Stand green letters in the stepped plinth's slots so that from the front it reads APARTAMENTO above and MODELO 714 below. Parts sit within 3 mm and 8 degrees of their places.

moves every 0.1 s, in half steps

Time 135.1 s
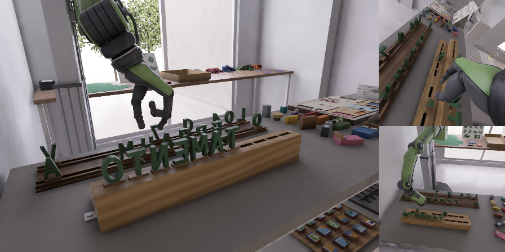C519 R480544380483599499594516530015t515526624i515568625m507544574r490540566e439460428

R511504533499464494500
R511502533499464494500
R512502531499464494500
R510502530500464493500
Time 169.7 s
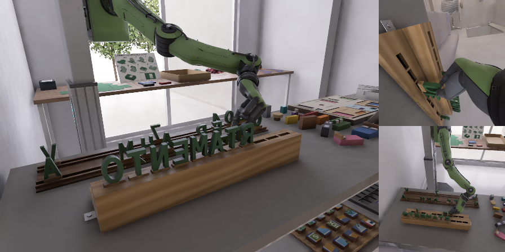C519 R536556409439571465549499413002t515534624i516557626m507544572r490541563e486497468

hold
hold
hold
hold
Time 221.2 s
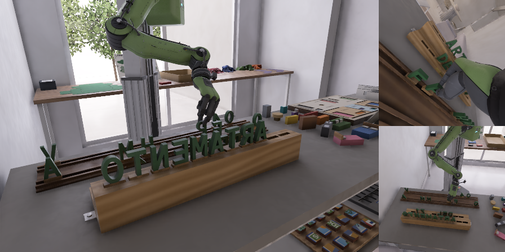C519 R513559437469593481550499413002t515534624i516558625m506544572r490540564e444490471

R524454491492504504500
R545452479494504505500
R562450466492506507500
R572452456495506506500
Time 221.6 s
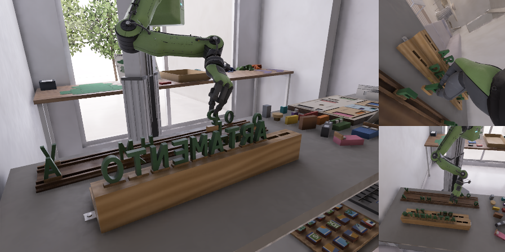C519 R524549432465591477546496411002t515534624i516558625m507544572r490540564e453493469

R577458449499506504500
R579464446503504502500
R579472443504500501500
R574482440506498499500
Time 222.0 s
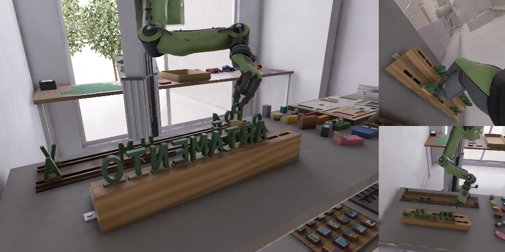C519 R541542420462591481544499410002t515534624i516558625m507544572r490540564e473497470

R568492438507496498500
R561500440505494494500
R552506446503494492500
R540508455501496491500
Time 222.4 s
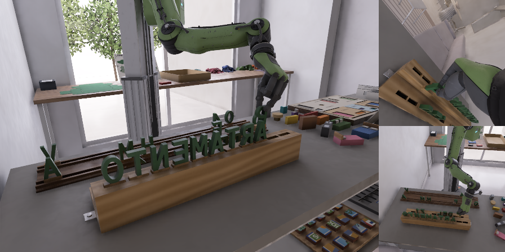C519 R554542408466593484547502412002t515534624i516558625m507544572r490540564e490495470

R530506465501496491500
R524504473500496493500
R518504479499496494500
R510502490
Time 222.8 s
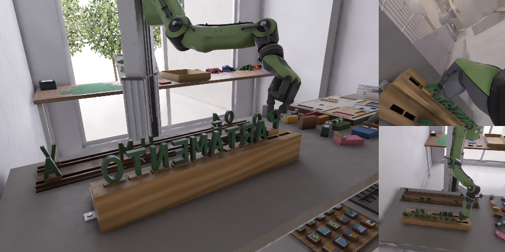C519 R559543402470594483549500413002t515534624i516558625m507544572r490540564e497492470

R502500497
hold
hold
hold
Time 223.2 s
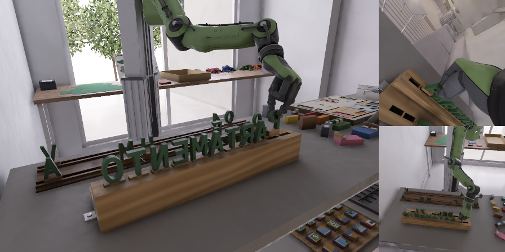C519 R559543402470594483549500413002t515534624i516558625m507544572r490540564e497492470

hold
hold
R500498500501502498500
R501496498501504498500
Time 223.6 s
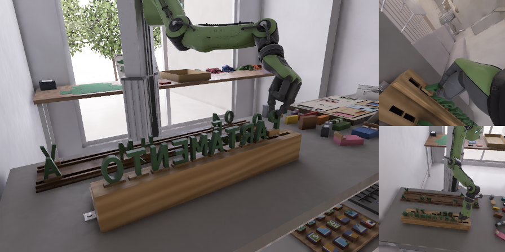C519 R559543402471594483549500413002t515534624i516558625m507544572r490540564e497492469

hold
hold
hold
hold
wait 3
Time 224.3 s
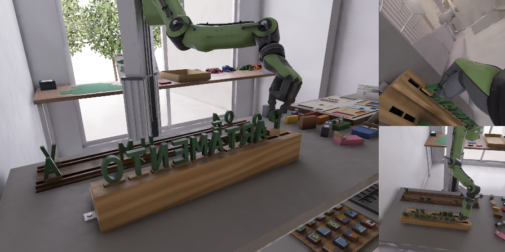C519 R559543402471594484548500412002t515534624i516558625m507544572r490540564e498492469

R499504502
R499512502e498512499
R500520500e500522500
R501518498e500520500
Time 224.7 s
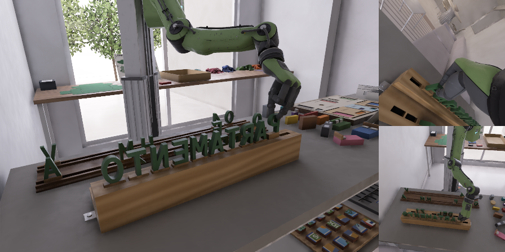C519 R559546402471594484548500412002t515534624i516558625m507544572r490540564e498494469

hold
hold
hold
R499498502
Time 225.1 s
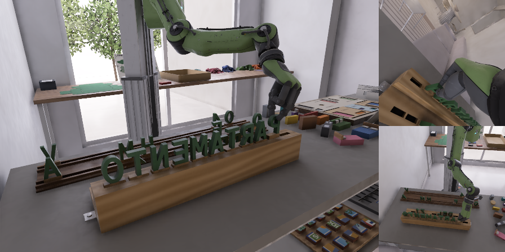C519 R559546402471594484548500412002t515534624i516558625m507544572r490540564e498495469

hold
R500502500
R500508500e500508500
R500512503e500512500
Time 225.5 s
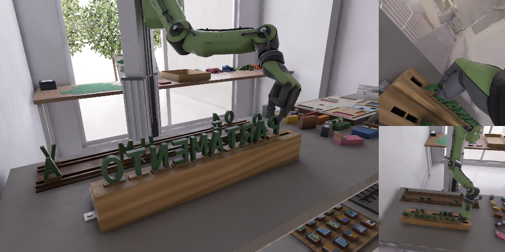C519 R559548402471594484548500412002t515534624i516558625m507544572r490540564e498496469

Re500510500
R500502500
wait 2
Rt501502500m500500499
R500500500t500501500i500499500
Rt500499500i500501500m500500501
Rt500498500i500502500m500500501
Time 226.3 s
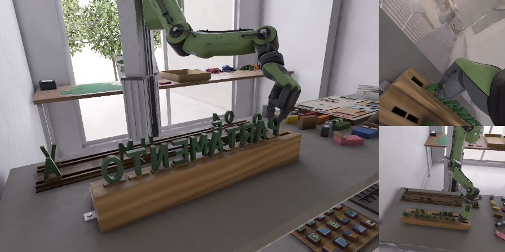C519 R559548402471594484548500412003t515533624i516558626m507544572r490540564e498497469

Rt500497500i500503500
Rt500496500i499504500
Rt500494500i499508500m500500501r500500501
Rr500500502
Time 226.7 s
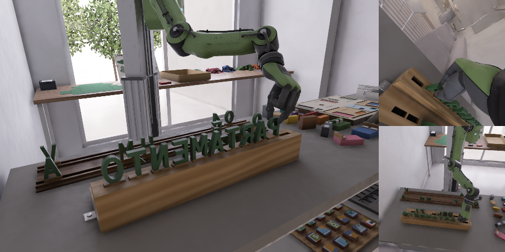C519 R559548402471594484548500412008t515530624i515562625m507544572r490540564e498497469

Rm500500501
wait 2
Rm500500501
hold
R500488500
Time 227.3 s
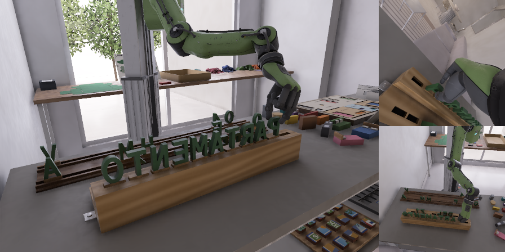C519 R559548402471594484548500412015t515526624i515567625m507544574r490540566e498497469

R500472500497502500500
R499464512
R498468530496500499500
R495484554495498494500
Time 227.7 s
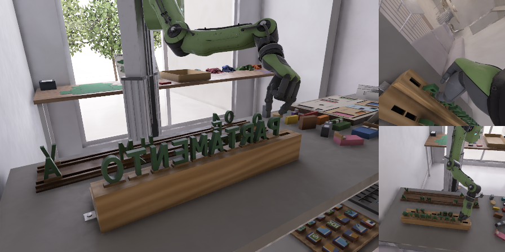C519 R559542405471594482547498412015t515526624i515567625m507544574r490540566e495497469

R490504575495496489500
R488518591498494486500
R485524598500492483500
R483526601504492481500
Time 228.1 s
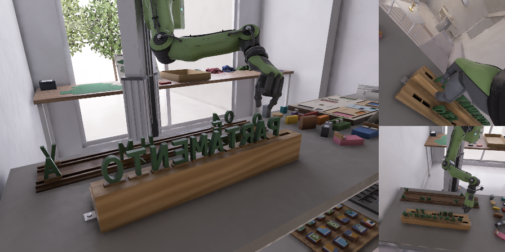C519 R556544423482596479551491414015t515526624i515567625m507544574r490540566e480504472

R480526602508494479500
R479524603511496478500
R476520604514496478500
R474518603517496477500
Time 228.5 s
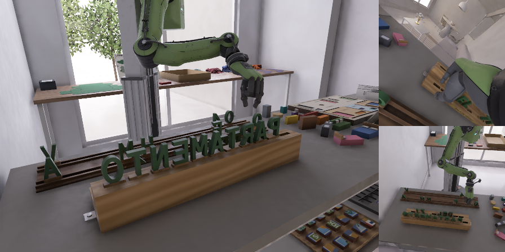C519 R552549445498599485553488416015t515526624i515567625m507544574r490540566e464507476

R472516603520498480500
R468512601523500479500
R467510600525502479500
R467508592526504482500
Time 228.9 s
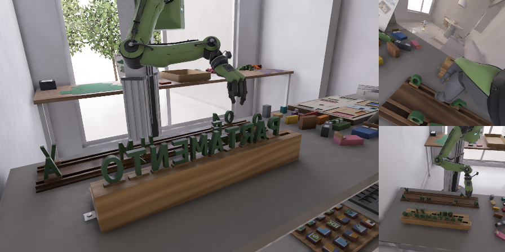C519 R546551464513599499552492415015t515526624i515567625m507544574r490540566e450508481

R470506582523504485500
R481504556517502490500
R492504524508502496500
hold
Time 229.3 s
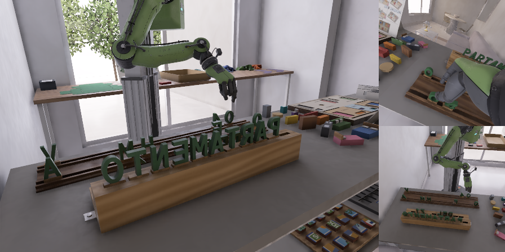C519 R541552479523597513549500413015t515526624i515567625m507544574r490540566e443508486

hold
hold
hold
R499502502
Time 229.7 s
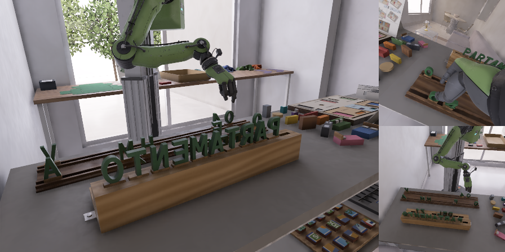C519 R541552479523597513549500413015t515526624i515567625m507544574r490540566e443508486

R500512500e500514500
R500530500e500530500
R502542501e500542500
R502544501e499544502
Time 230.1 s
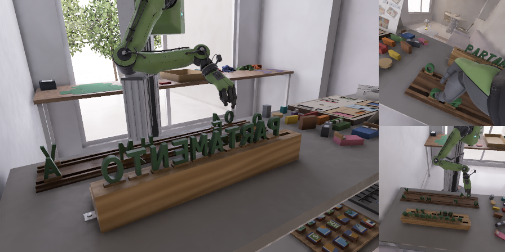C519 R541558479522597513549500413015t515526624i515567625m507544574r490540566e443513486

R502540501e500542500
R499526502e500530497
R499510502
hold
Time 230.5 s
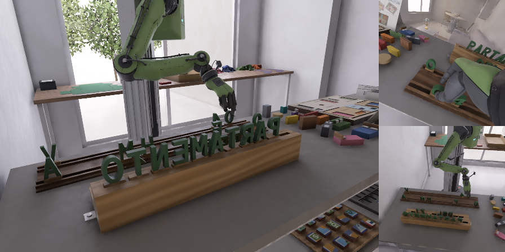C519 R541564479523597513549500413015t515526624i515567625m507544574r490540566e443520486

hold
hold
Rt500502500i500498500
Rt500505500i500495500
Rt500505500i500495500
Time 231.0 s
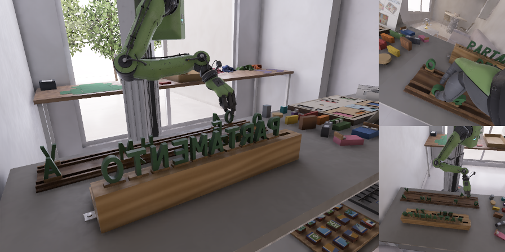C519 R541564479522597513549500413010t515529624i515564626m507544574r490540566e443520486

Rt500505500i500494500
Rt500504500i501494500
Rt500504500i501494500
Rt500504500i501494500
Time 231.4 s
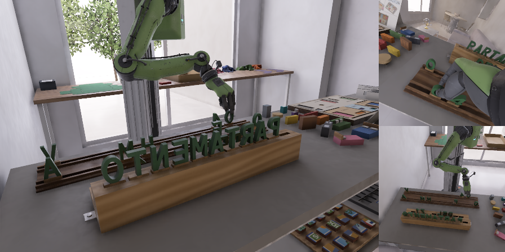C519 R541564479522597513549500413003t515533624i516558626m507544574r490540566e443520486

Rt500501500i500498500
Rt500502499i500498499m500500499r500500499
R502488501m500500498
R500474503497500500500r500500498
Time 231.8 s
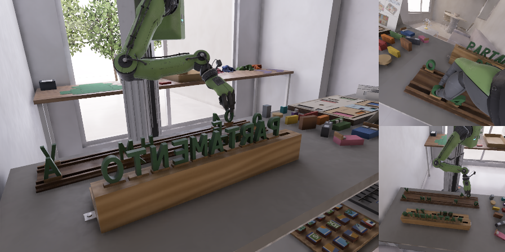C519 R541562479523597512549500413003t515533624i516558626m507544573r490540565e443520486

R499456502494498498500m500499498
R497442498492498494500
R491436489489496492500
R487434481486492492500
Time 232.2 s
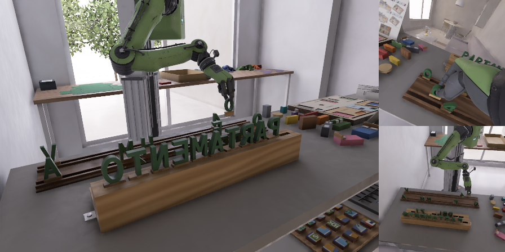C519 R540549478526596506551492414002t515533624i516558626m507543572r490540564e443513477

R488446472486492495500
R491464461487494498500
R496484448490496500500
R504500434492498501500
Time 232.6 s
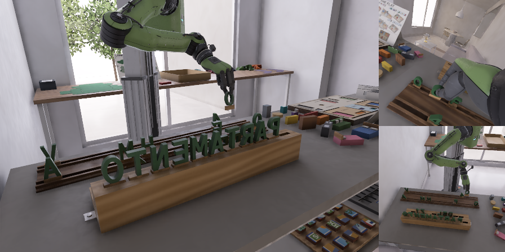C519 R538543469528596500554484418002t515533624i516558626m507543572r490540564e445489458

R510514418494500501500
R513524408498502499500
R515528402503504500500
R515528402506504499500
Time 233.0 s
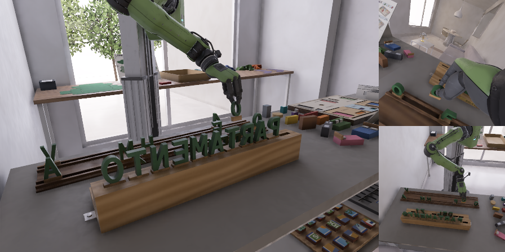C519 R541547450528596498553483417002t515533624i516558626m507543572r490540564e457466447

R514526403507502500500
R510524405509502501500
R506518410512504504500
R504514416512504504500
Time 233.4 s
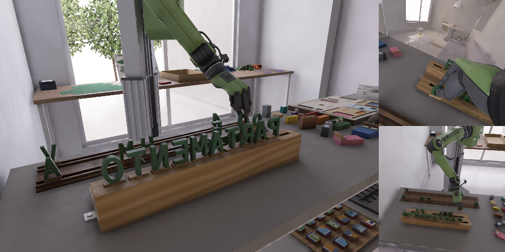C519 R544553429527596505552490415002t515533624i516558626m507543572r490540564e470453444

R505510429511504505500
R503506442509504504500
R502502457506504505500
R499502467505504504500
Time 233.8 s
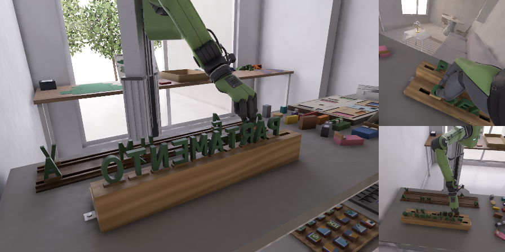C519 R544554416524596512550499413002t515533624i516558626m507543572r490540564e480449444

R500500480503502502500
hold
R500500500
hold
hold
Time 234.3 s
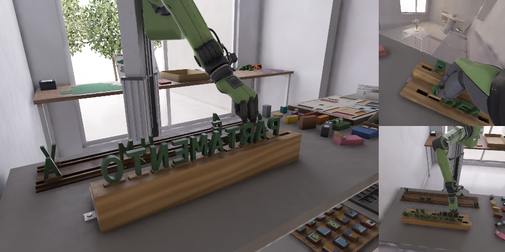C519 R544554414523596513549500413002t515533624i516558626m507543572r490540564e482448445

hold
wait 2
R500508500e503506500
R500514500e503514500
R500512500e502512501
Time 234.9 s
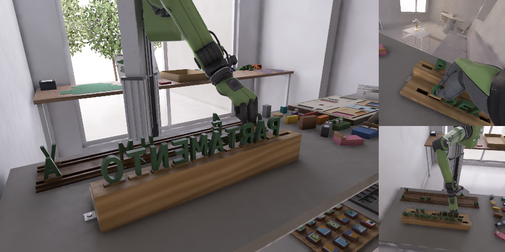C519 R544556414523597513549500413002t515533624i516558626m507543572r490540564e482450445

hold
R500500500500500500500
hold
hold
hold
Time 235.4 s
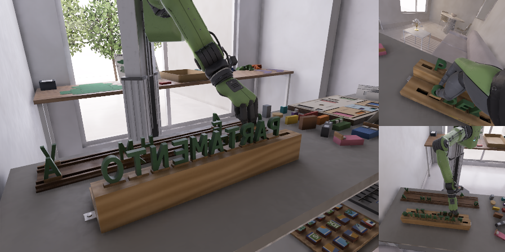C519 R544556414523597513549500413002t515533624i516558626m507543572r490540564e482450445

hold
hold
R500502503
R502510501e500510500
R500516500e500516500
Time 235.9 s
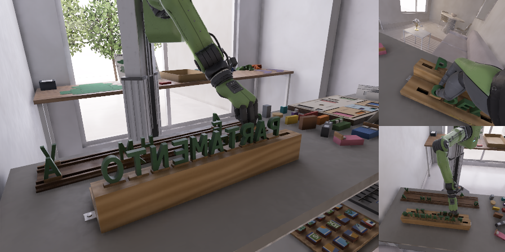C519 R544557414523597513549500413002t515533624i516558626m507543572r490540564e482451445

R500514500e500514500
R500504500e500504500
hold
hold
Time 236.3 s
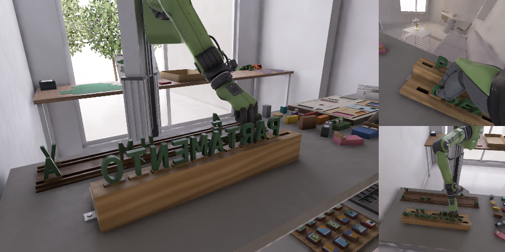C519 R544559414523597513549500413002t515533624i516558626m507543572r490540564e482453445

hold
hold
R500504500
R500510500e500510500
R500512500e500512500
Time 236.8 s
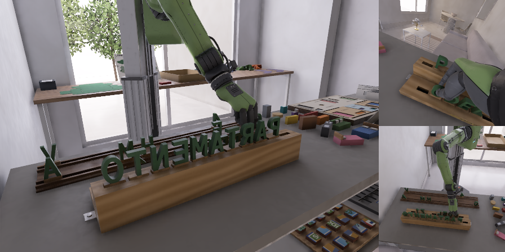C519 R544560414523597513549500413002t515533624i516558626m507543572r490540564e482454445

hold
hold
hold
hold
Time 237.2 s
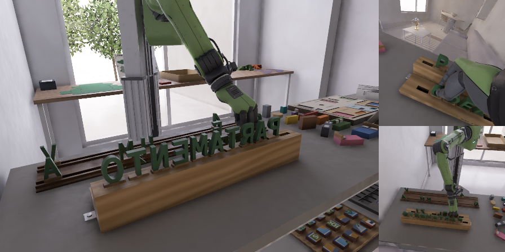C519 R544561414523597513549500413002t515533624i516558626m507543572r490540564e482455445

Rt500501500i500499500
Rt500501500i500499500
Rt500498500i500501500
Rt500497500i500503500
Rt500496500i499505500
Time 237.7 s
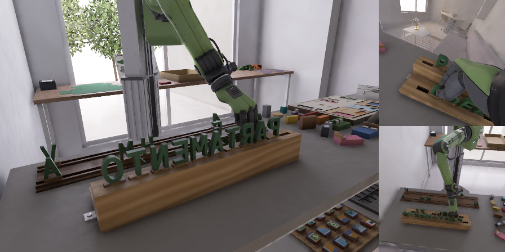C519 R544561414523597513549500413004t515532624i516559626m507543572r490540564e482455445

Rt500493500i499510500m500500501r500500501
Rt500496500i499508500m500500502
Rr500500502
hold
